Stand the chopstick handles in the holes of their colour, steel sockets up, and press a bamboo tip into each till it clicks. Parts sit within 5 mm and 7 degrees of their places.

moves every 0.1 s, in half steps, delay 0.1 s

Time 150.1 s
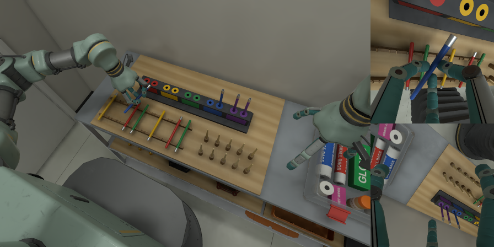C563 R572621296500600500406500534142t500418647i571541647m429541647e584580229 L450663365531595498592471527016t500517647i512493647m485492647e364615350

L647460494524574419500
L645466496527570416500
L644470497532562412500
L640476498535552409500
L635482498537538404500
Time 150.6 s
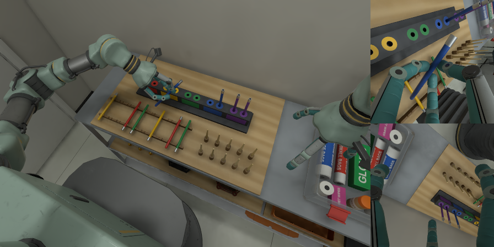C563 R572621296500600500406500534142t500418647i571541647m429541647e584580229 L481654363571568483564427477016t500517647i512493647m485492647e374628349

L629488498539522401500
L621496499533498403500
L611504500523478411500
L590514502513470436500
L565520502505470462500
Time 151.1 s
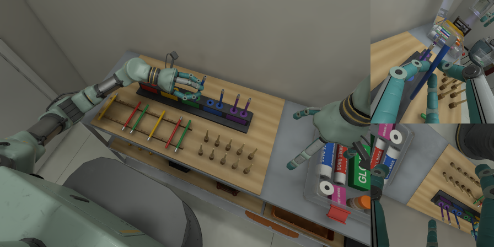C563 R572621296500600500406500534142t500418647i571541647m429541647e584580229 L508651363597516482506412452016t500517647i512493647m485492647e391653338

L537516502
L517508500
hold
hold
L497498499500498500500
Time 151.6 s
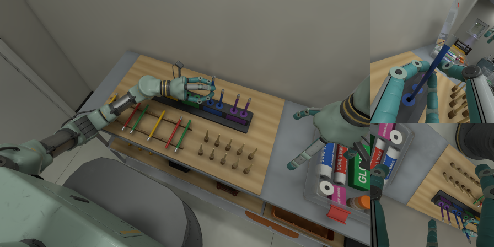C563 R572621296500600500406500534142t500418647i571541647m429541647e584579229 L517653364600500495498413450016t500517647i512493647m485492647e399663329

hold
hold
hold
L497500499501500497500
L498502501
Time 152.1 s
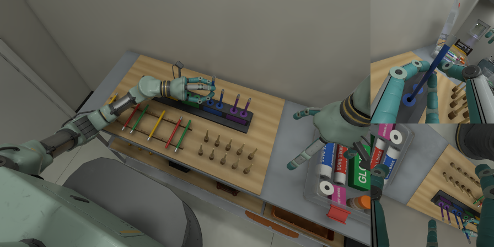C563 R572621296500600500406500534142t500418647i571541647m429541647e584580229 L517653364600500496498413450016t500517647i512493647m485492647e399663329

L498506501501500496500
L498510501
L497516499
L497520499
L497528499
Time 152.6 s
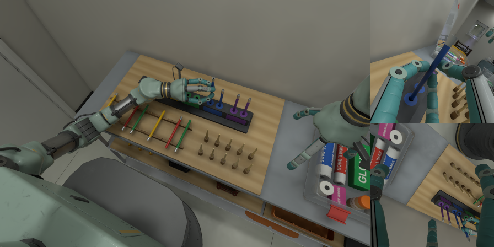C563 R572621296500600500406500534142t500418647i571541647m429541647e584580229 L517656364600498496496414450016t500517647i512493647m485492647e400665327

L497536499
L497540499
L497540499
L497534499
L497526499
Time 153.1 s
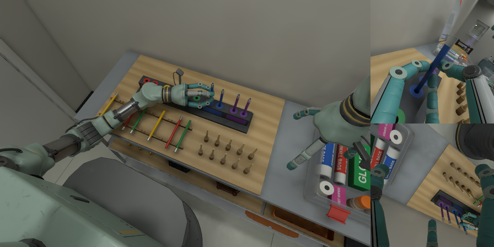C563 R572621296500600500406500534142t500418647i571541647m429541647e584580229 L517663364600498496496413450016t500517647i512493647m485492647e401667324

L497514499
L497506499
hold
hold
hold
hold
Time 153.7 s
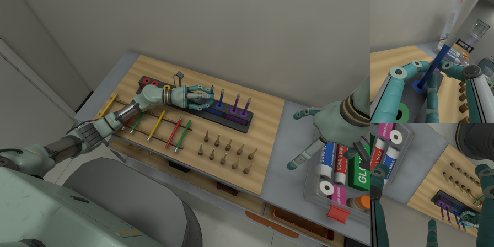C563 R572621296500600500406500534142t500418647i571541647m429541647e584580229 L517666364600499496497414450016t500517647i512493647m485492647e402668323

L497496499t500500499i497502499m500499500
L497494499t500501500i499500500m501500500
L497490499t500502500i501499500m499499500
L493484498t500503501i502499500m498498500
L476474498t500504500i503498499m496497500
L456464497504504505500t500507500i510495499m493496500
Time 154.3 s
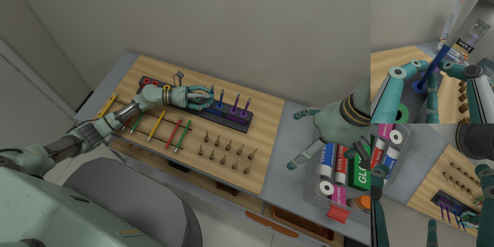C563 R572621296500600500406500534142t500418647i571541647m429541647e584580229 L517665364600499496497414450019t500519647i513492647m484491647e402668323

L438460488524516525500t500508500i511494500m493496500
L430460478549530546500t500506500i509495500
L435468473574540558500i504497500e428378607
L442480468591548563500e453368604
L452490462601554561500
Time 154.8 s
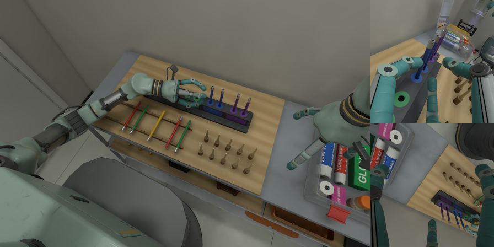C563 R572621296500600500406500534142t500418647i571541647m429541647e584579229 L507659361597519485504426433039t500528647i524486647m476487647e389657335

L456496456602560559500
L459502447602564559500
L459506440598568560500
L461512433591572565500
L463518426585574569500
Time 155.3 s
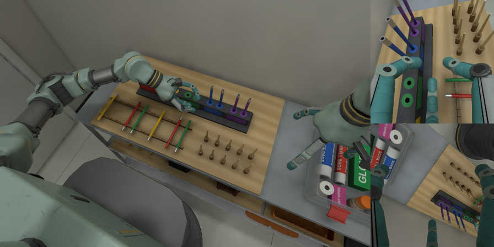C563 R572621296500600500406500534142t500418647i571541647m429541647e584580229 L498661352572567481488485402040t500528647i524486647m476486647e387631351

L466526423571578574500
L467534420560580578500
L470542422544580575500
L472550427532576569500
L475552443516556551500
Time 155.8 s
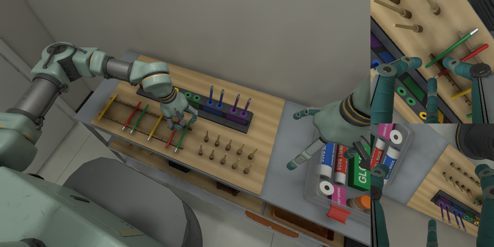C563 R572621296500600500406500534142t500418647i571541647m429541647e584580229 L491667337524597496438512422040t500528647i524486647m476486647e409607357

L482548462507536531500
R496496499 L488532479
L491518488
L495506493501502502500
L497500497
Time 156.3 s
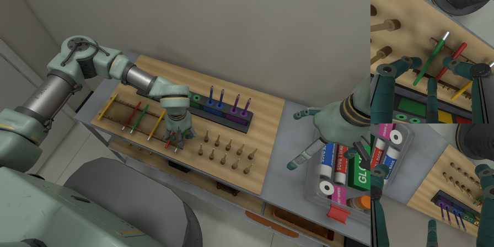C563 R572621296500600500406500534142t500418647i571541647m429541647e584580229 L487676330500600500419500442040t500528647i524486647m476486647e422603355

hold
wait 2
L497498499
hold
L496498499
hold
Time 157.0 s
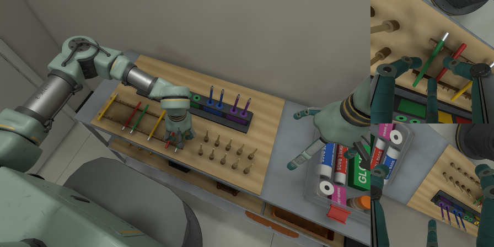C563 R572621296500600500406500534142t500418647i571541647m429541647e584580229 L487676330500600500419500442040t500528647i524486647m476486647e423603355

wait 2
L498510501t500495500i496502500m504502500
L498524501t500494500i496503500m505503500e501524497
L498534501i496503500e501536496
L498538501t500495498i495503498m506503498e501536496
L498534501t500499500i498501500m501500500
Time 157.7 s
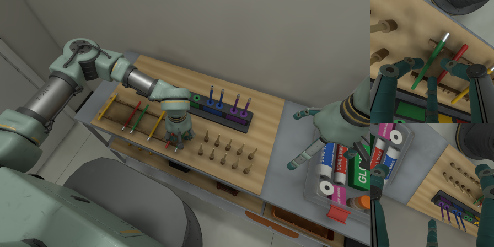C563 R572621296500600500406500534142t500418647i571541647m429541647e584580229 L487679330500600500419500442031t500523647i521488647m480489647e423606355

L498530501
hold
Lm499500500
hold
hold
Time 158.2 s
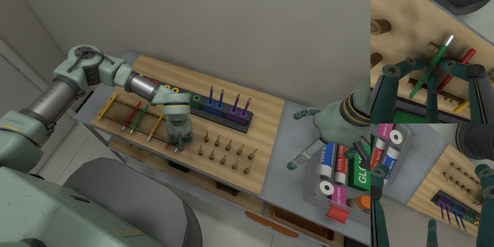C563 R572621296500600500406500534142t500418647i571541647m429541647e584580229 L487685330500600500419500442028t500522647i519489647m481489647e423610354

L497498499
hold
Lt500495500i496503501m504502500
Li495503500
Li494503500
Li493504498
Li493504498
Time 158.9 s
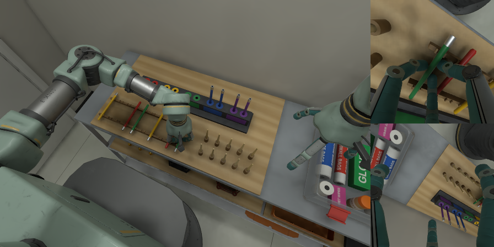C563 R572621296500600500406500534142t500418647i571541647m429541647e584580229 L487685330500600500419500442019t500517647i514492647m484491647e423610354

Li492504497
Li492504497
Lt500499499i493504497m502501500
Lt500499498
Lm503501500
Lt500498499m504500500
Lm504499499
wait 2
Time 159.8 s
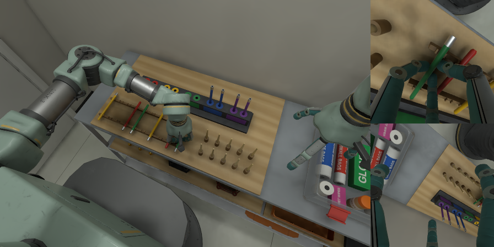C563 R572621296500600500406500534142t500418647i571541647m429541647e584580229 L487685330500600500419500442016t500517646i512493647m486492647e423610354

L498472505
L498442513499496498500
L498408535497478486500
L501390555494454470500
L500392570485430452500
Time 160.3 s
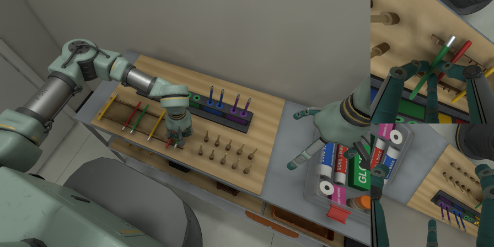C563 R572621296500600500406500534142t500418647i571541647m429541647e584580229 L487676333503600500422502437016t500517646i512493647m486492647e421606355

L500406577476414439500
L499424579460408431500e348578498
L502436582446410426500
L505446583431414427500
L508454582419422429500
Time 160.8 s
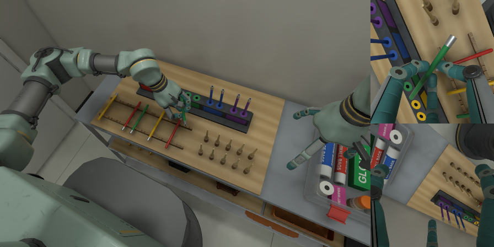C563 R572621296500600500406500534142t500418647i571541647m429541647e584580229 L490660347546588491471505404015t500517646i512493647m486492647e395612357

L511464577409428435500
L513472572399434439500
L517480564392440441500
L521486558391446440500
L529492551399450432500
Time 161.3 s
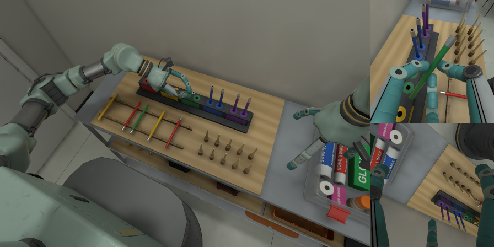C563 R572621296500600500406500534142t500418647i571541647m429541647e584580229 L494652361584549477507447416016t500517646i512493647m486492647e381634348

L534502547416452426500
L536514536443456438500
L535522526468464458500
L524518513487476477500
hold
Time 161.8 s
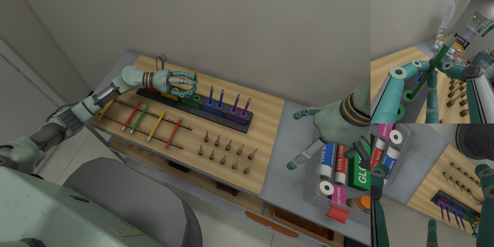C563 R572621296500600500406500534142t500418647i571541647m429541647e584580229 L501652370600503491498414449015t500517646i512493647m486492647e386658333

L504502501499494496500
hold
hold
hold
L499498496501500497500
L499502498501500496500
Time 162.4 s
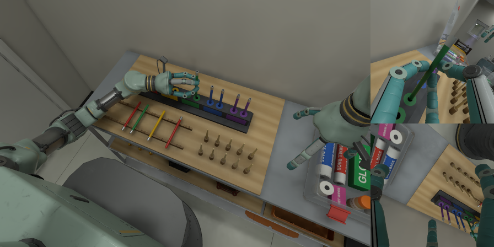C563 R572621296500600500406500534142t500418647i571541647m429541647e584580229 L502653371600500495498413450015t500517646i512493647m486492647e388661330

L499506498
L499508498
L499514498
L497520499
L497530499
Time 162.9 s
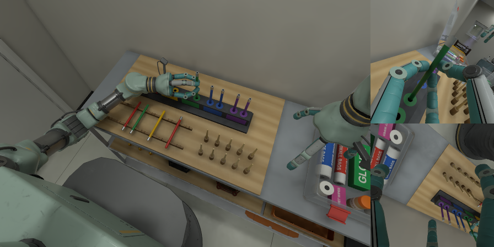C563 R572621296500600500406500534142t500418647i571541647m429541647e584580229 L503655370600498495496413450015t500517646i512493647m486492647e389663329

L497538499
L499542498
L499542498
L497536499
L497526499
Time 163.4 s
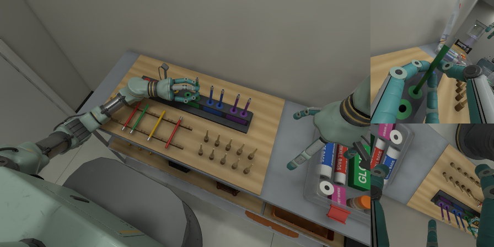C563 R572621296500600500406500534142t500418647i571541647m429541647e584580229 L503662370600498495496413450015t500517646i512493647m486492647e391665326

L497516497
L497506499
hold
hold
hold
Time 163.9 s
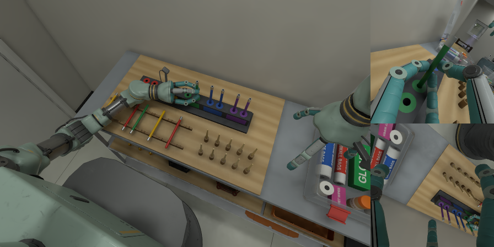C563 R572621296500600500406500534142t500418647i571541647m429541647e584580229 L503666370600499495496413450015t500517646i512493647m486492647e392666325

L497496499t500500501i497502499m499500500
L497494499t500501500i499500500m501500500
L497490499t500501500i501499500m499499500
L493486498t500503500i502499500m498498500
L478476497t500504500i503498500m496497500
L457466499499502504500t500508500i510494499m493495500
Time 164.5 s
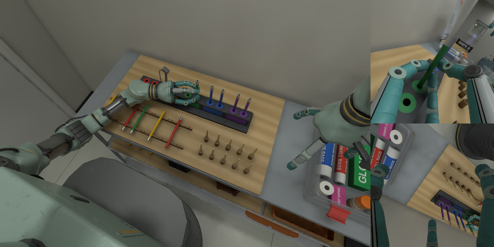C563 R572621296500600500406500534142t500418647i571541647m429541647e584580229 L503666370600499495496413450019t500518646i513492648m484491647e392666325

L430458494502512529500t500508500i511494499m492495500e422444543
L409458490509522554500e399394579
L400464483526530578500i504498500e398354601
L401478480547534587500
L406490476569540584500
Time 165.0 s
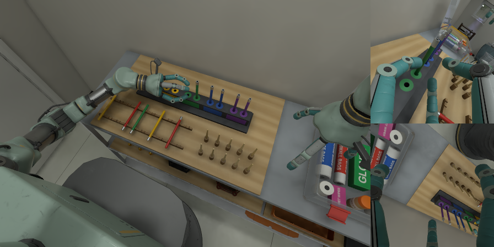C563 R572621296500600500406500534142t500418647i571541647m429541647e584579229 L491659369597521487510417446040t500528646i524486647m476486647e377654335

L413498476584548574500
L418502472591558565500
L421504471590566561500
L420508467586574562500
L418512466579578565500
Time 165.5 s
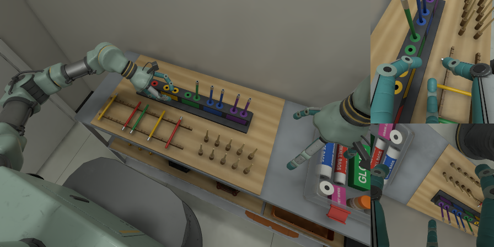C563 R572621296500600500406500534142t500418647i571541647m429541647e584580229 L473661364568572486517466407040t500528646i524486647m475486647e367627347

L416516462568580571500
L416520462557582575500
L420526461543588578500
L422530462530590576500
L427536463517590570500
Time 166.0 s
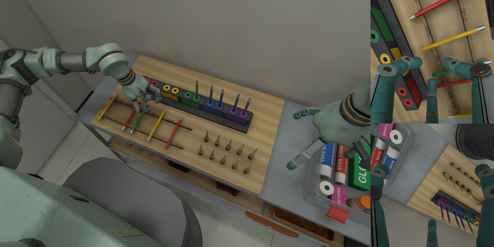C563 R572621296500600500406500534142t500418647i571541647m429541647e584580229 L456665357523597501467509406040t500528646i524486647m475486647e372608354

L430542466507584561500
L443546472501564544500
L459542481498540529500
L477530489
L489516493
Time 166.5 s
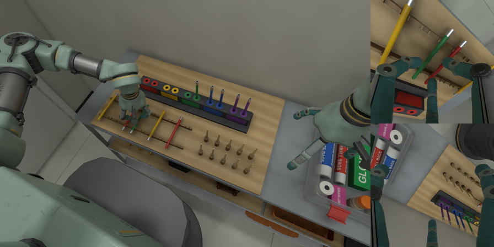C563 R572621296500600500406500534142t500418647i571541647m429541647e584580229 L443674351487599506425494435040t500528646i524486647m475486647e383600357

hold
hold
hold
hold
L497510499t500495500i495503499m505503499
L497524499
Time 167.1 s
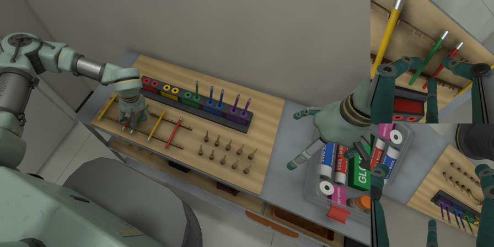C563 R572621296500600500406500534142t500418647i571541647m429541647e584580229 L442676350484599506423491437040t500528646i524486647m475486647e384601357

L497534499i496503500m505503500
L497538499t500498499i496502499m504502499
L499534498t500493497i490505496m510506496
L499528498t500497499i496502498m504502498
L497518499t500494498i492504497m508505496
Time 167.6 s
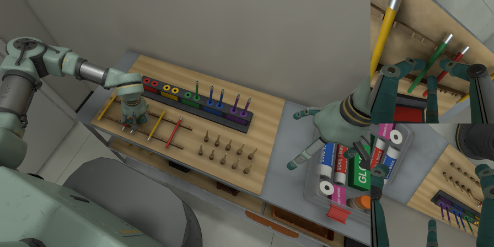C563 R572621296500600500406500534142t500418647i571541647m429541647e584580229 L442682351484599506423491437025t500521645i517490645m483490646e384604357

Lt500503502i505497502m495497502
Li505497503
Lt500505502i507496503m493496503
Lt500502501i503498502m497498502
L499498498
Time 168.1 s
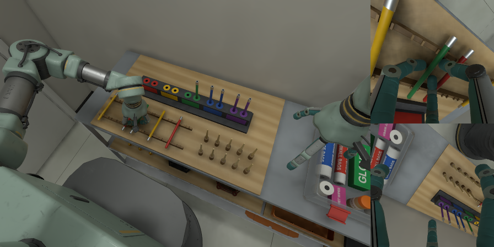C563 R572621296500600500406500534142t500418647i571541647m429541647e584580229 L442685351484599506423491437026t500521646i518489646m482489646e384606357

hold
hold
L499498498
L499498498
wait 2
Lt500495500i495503500m505503500
hold
Li494504500
Li493504498
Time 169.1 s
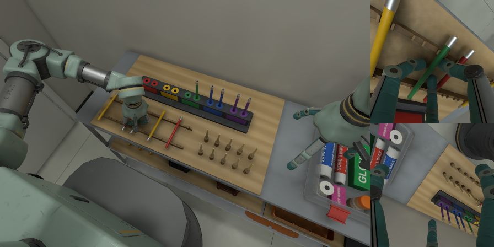C563 R572621296500600500406500534142t500418647i571541647m429541647e584580229 L442685350484599506423491437022t500519647i516490647m484490647e385606357

Li493504498
Li492505497
Lt500499499i492505496
Lt500498499i492505496
Lm500500499
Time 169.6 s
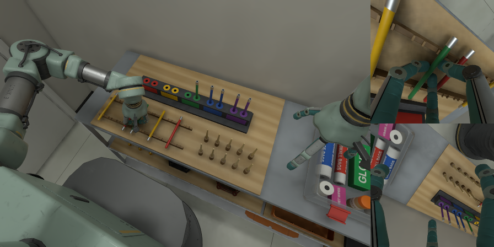C563 R572621296500600500406500534142t500418647i571541647m429541647e584580229 L442685350484599506423491437017t500518647i512493647m485492647e385606357

Lt500496498
Lm500499498
hold
hold
hold
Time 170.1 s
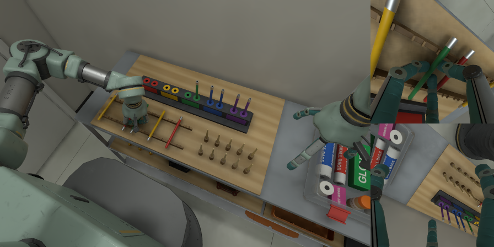C563 R572621296500600500406500534142t500418647i571541647m429541647e584580229 L442685350484599506423491437016t500517646i511493647m485491645e385606357

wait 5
L501474502
L508446505501498497500
L528414518502484487500
L547396525503466473500t500501501m504501501
L562398535500442453500t500501502m506500501
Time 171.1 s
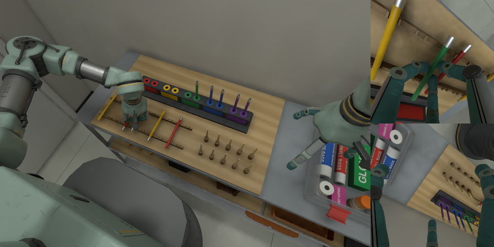C563 R572621296500600500406500534142t500418647i571541647m429541647e584580229 L444679351486599506424493436016t500517646i510493647m483492645e384602357

L567410538495426438500t500501502
L567424539482418426500t500499501m507498500
L568436541471416419500t500497499m506497499
L569444543457420418500t500496497m506496498
L569452545443424419500
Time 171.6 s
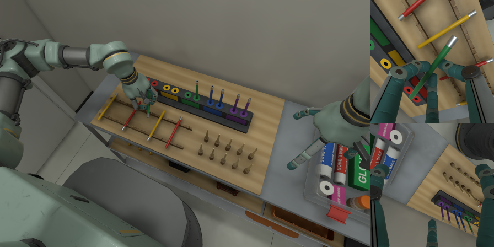C563 R572621296500600500406500534142t500418647i571541647m429541647e584580229 L458662358523597501462510408016t500519648i511494647m486492648e374605355

L569460543432430423500
L569468543420434427500
L566474540412440432500
L564480536404444435500
L561486533402450435500
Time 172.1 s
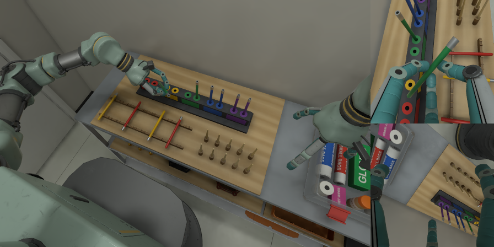C563 R572621296500600500406500534142t500418647i571541647m429541647e584580229 L474654366571569485507472404016t500517646i512493647m487490647e367622349

L560490529402454434500
L563498526414460427500
L564504524432460425500
L556514520457464441500
L545520513478468463500
